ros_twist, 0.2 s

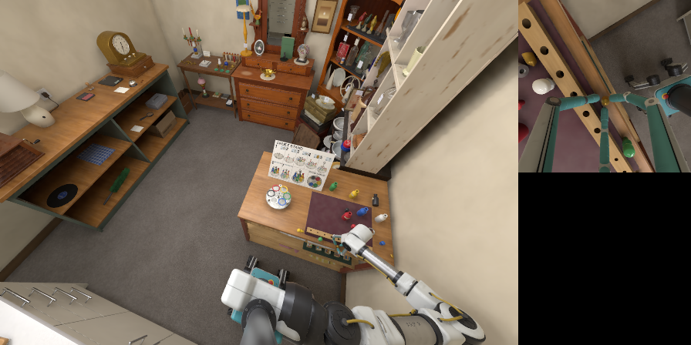R 415 -361 818, 0 0 -100, -57 82 0, 22, tips 0 -18 198, 15 9 198, -15 8 198. Base. Camera 43 15 1972, 51 21 -84, 37 -93 -1

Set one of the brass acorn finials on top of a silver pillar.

twist: {linear: {x: -0.003, y: -0.001, z: -0.004}, angular: {x: 0.00, y: 0.00, z: 0.00}}
gripper: {position: 0.006}
thumb: {thumb_x: 0.000, thumb_y: 0.041, thumb_z: -0.012}
index: {index_x: -0.049, index_y: -0.027, index_z: -0.018}
middle: {middle_x: 0.047, middle_y: -0.027, middle_z: -0.018}
cmd_vel: {linear: {x: 0.000, y: 0.000}, angular: {z: 0.00}}
